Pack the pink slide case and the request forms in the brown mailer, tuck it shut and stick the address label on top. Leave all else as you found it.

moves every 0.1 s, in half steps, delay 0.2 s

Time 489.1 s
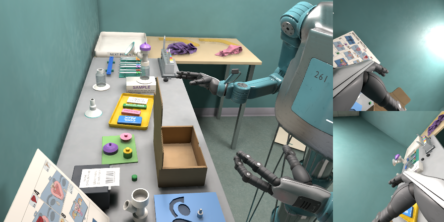C531 R524610496408484465463511592096t515488623i521606624m504606625e638614524 L555590361470485594595503531096t515512623i521394624m504394625e658614351

hold
Rm500498500
Ri498500500m500481499
Ri496500500m500456485
Ri495500500m501446462
Rm502461457
Ri498500500m502484470
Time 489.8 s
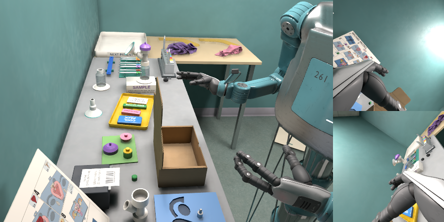C531 R524610496408484465464511592091t515488623i519605624m504582622e638614524 L555590361470485594595503531096t515512623i521394624m504394625e658614351

Rm501496488
Rm500499493
hold
R498498496500498500500m500500497
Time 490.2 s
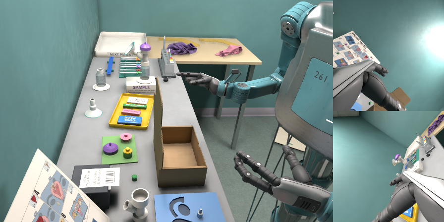C531 R524610496408484465464511592072t515488623i516605624m506544579e638614524 L555590361470485594595503531096t515512623i521394624m504394625e658614351

R493490484504494504500
R485476460510484508500e482504503
R478462435516472511500e470508503
R475446409525462517500e456508505
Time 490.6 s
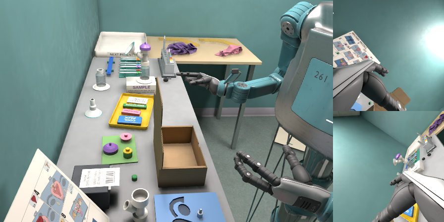C531 R524609495408483464462510592072t515488623i515606624m506544574e637614524 L555590361470485594595503531096t515512623i521394624m504394625e658614351

R478434385535454523500e442508508
R488428366543448531500e430506508
R503428352553444536500e420502511
R521434345561440542500e412496513
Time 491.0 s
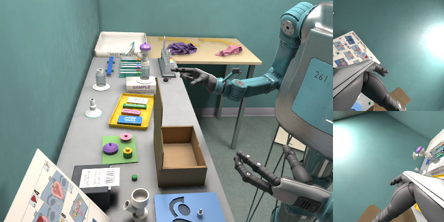C531 R519596472427482435437484576072t515488623i515606624m506544574e625616525 L555590361470485594595503531096t515512623i521394624m504394625e658614351

R537446347572440548500e406490513
R551468358580442553500e402482515
R558492378584446559500e400474515
R555516404588450563500
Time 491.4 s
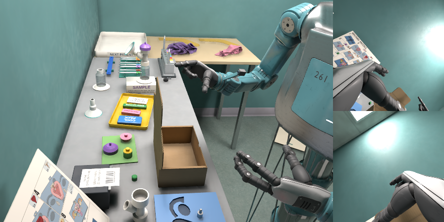C531 R524585442459499409426442534072t515488623i515606624m506544574e611616527 L555590361470485594595503531096t515512623i521394624m504394625e658614351

R542538435592456563500e403456517
R525554465592464563500e410450515
R506560496590470561500e419446517
R487560524588476559500e429444516
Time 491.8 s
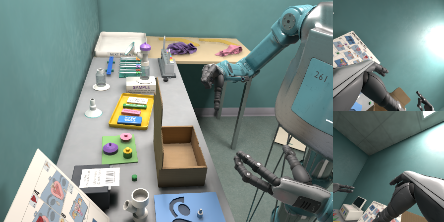C531 R537591421482551416465417456072t515488623i515606624m506544574e587607530 L555590361470485594595503531096t515512623i521394624m504394625e658614351

R469552545582482553500e440446516
R458540559576488546500e448448514
R454528566567492538500e458452513
R456516563557496532500e468458511
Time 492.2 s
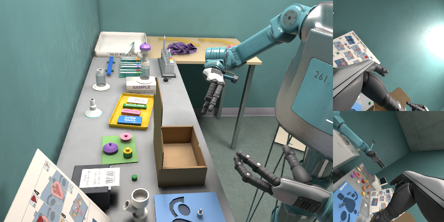C531 R534603426467580450501447415072t515488623i515606624m506544574e577599533 L555590361470485594595503531096t515512623i521394624m504394625e658614351

R462508557545500525500e476466509
R471502545535500519500e484474507
R481500531522500511500e490484504
R490500514510500506500
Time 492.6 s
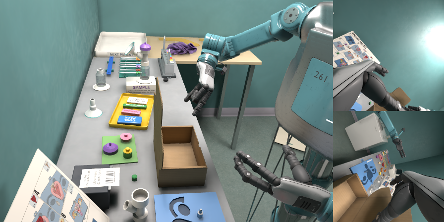C531 R524608441448584484513489401072t515488623i515606624m506544574e569590535 L555590361470485594595503531096t515512623i521394624m504394625e658614351

hold
hold
hold
Lm500501500
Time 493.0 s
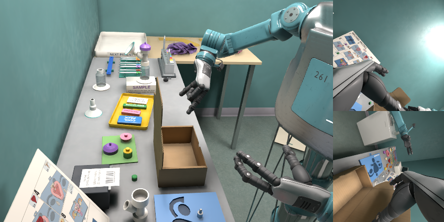C531 R521607445443582492513500401072t515488623i515606624m506544574e568587536 L555590361470485594595503531096t515512623i521394624m504394625e658614351

R500500500 Li498500500m500515500
Li496500500m500547485
Li495500500m501554465
Lm502539454
Li498500500m502516466
hold
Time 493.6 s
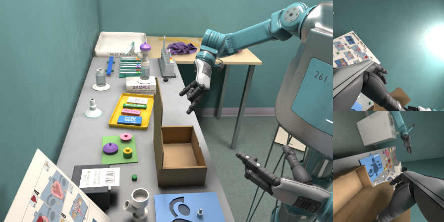C531 R521607445443582492513500401072t515488623i515606624m506544574e568587536 L555590361470485594595503531080t515512623i517394624m504440609e658614351

Lm500502494
hold
Rt500505501i500495501 L500502500498502500500t500495501i500505501m500500499
Rt500511502i500490502 L502504500492504502500t500489501i500511501
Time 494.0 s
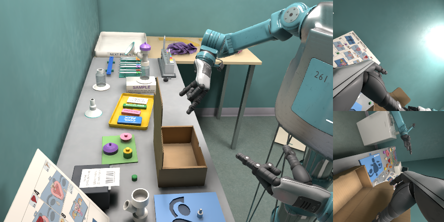C531 R521607445443582492513500401072t515488623i515606624m506544574e568587536 L555590361470485594595503531072t515512623i516395624m506456575e658614351

Rt500512501i500488501 L506506498484506505500t500488501i500512501
Rt500512500i500487500 L508510496476508507500t500487500i500512500
Rt500510500i500489500 L510514496470512507500t500495501i500505501
Rt500511500i500488500 L512514498468514509500t500486500i500515500m500500498
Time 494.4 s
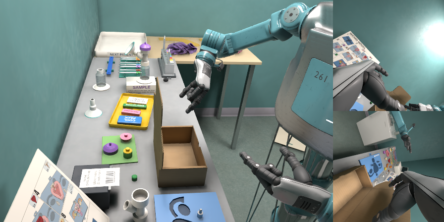C531 R521607445443582492513500401057t515498625i516595626m506544574e568587536 L555591361472490596596506529056t515502624i516406625m506456574e657613350

Rt500512500i500489500 L512516498466514509500t500499500i500501500m500500501
Rt500510500i500495500 L512514498466514509500t500490500i500509500m500500499
Rt500502500i500496500 L512514498466512507500t500503500i500495500m500500501
Rt500502500 L512514498466512509500
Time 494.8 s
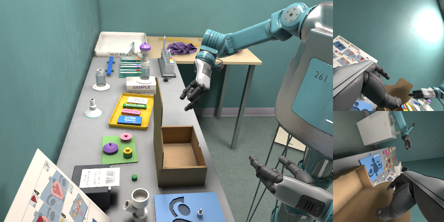C531 R521607445443582492513500401035t515512625i516580626m506544574e568587536 L558594361481511598597518517038t515490625i516418626m506456573e655610345

Rt500499500i500499500 L512514498466514509500
Rt500507499i500492499m500500499 L512514498468514509500
Rt500502500i500499500m500499500 L512514498468514507500
Rt500501500m500499500 L512516500466514507500
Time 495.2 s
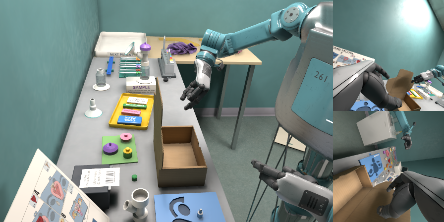C531 R521607445443582492513500401029t515516625i516576626m506544574e568587536 L561598360489533594596526502043t515493625i515414626m506456574e654606341

Rm500500501 L512514502466514509500
L512514500466512509500
L512514500466514509500
L512516500468514509500
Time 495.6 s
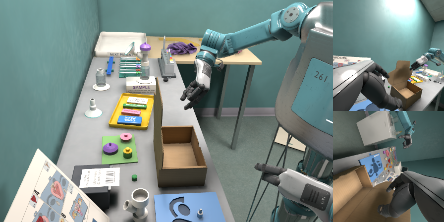C531 R521607445443582492513500401026t515518625i516575625m506543574e568587536 L564602360495554584594531486043t515493625i515413626m506456574e653603337

L514516502468514509500
L514516502466512509500
L514514502466512509500
L512514502466514509500
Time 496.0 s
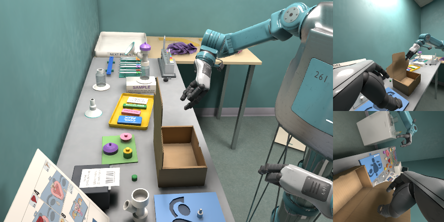C531 R521607445443582492513500401026t515518625i516575626m506543575e568587536 L567606359498573569590532469043t515493625i515413626m506456574e654601335

L512516502468514509500
L514518502468514507500
L514516504466514507500
L514516504466512509500
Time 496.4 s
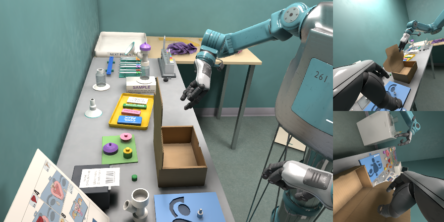C531 R521607445443582492513500401026t515518625i516575626m506543575e568587536 L569610359498587549584528453043t515493625i515413626m506456574e655599332

L514516502468512509500
L514518502468514509500
L514518502466514509500
L516518503466514509500
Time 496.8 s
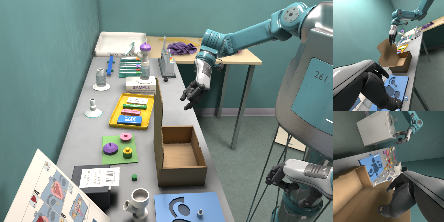C531 R521607445443582492513500401026t515518625i516575626m506543575e568587536 L572614358496596527577520440043t515493625i515413626m506456574e658598330

L516518503468512509500
L514518502470512507500
L512516502474512507500
L508510502480508505500
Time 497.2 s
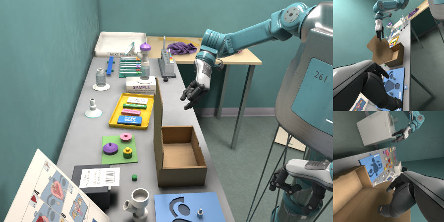C531 R521607445443582492513500401026t515518625i516575626m506543575e568587536 L575618358491600503570509429043t515493625i515413626m506456574e661597329

L504506502488504502500
L502502500
hold
hold
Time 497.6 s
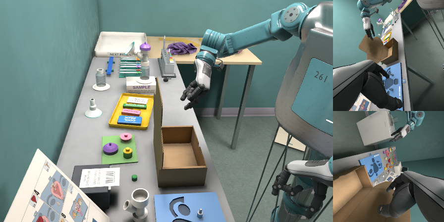C531 R521607445443582492513500401026t515518625i516575626m506543575e568587536 L577621358487599489565500424043t515493625i515413626m506456574e662597329

hold
B500497497
B501488487
B501474473
B501461460
